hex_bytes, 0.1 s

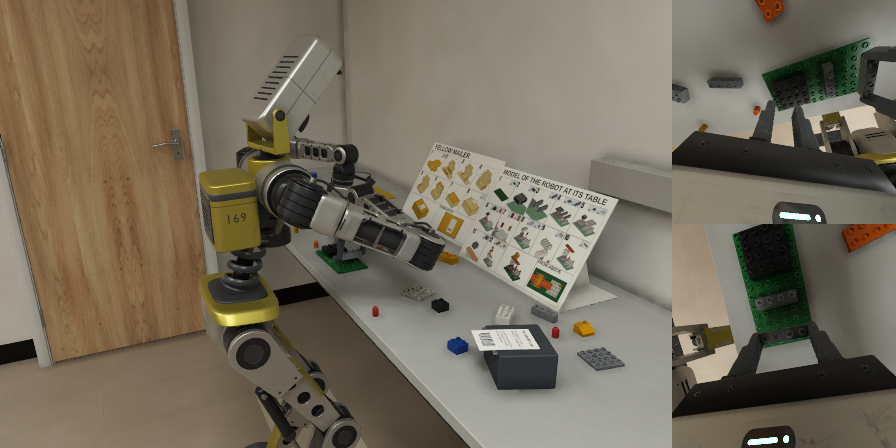R 22 588 1506, -15 91 37, 93 0 37, 62. L -12 531 1637, -14 99 2, -16 0 -99, 24. Base. Camera 644, -1 32 95, 100 4 0

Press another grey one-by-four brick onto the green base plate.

7F07F98358068047F7863800800800800800800C76800800800
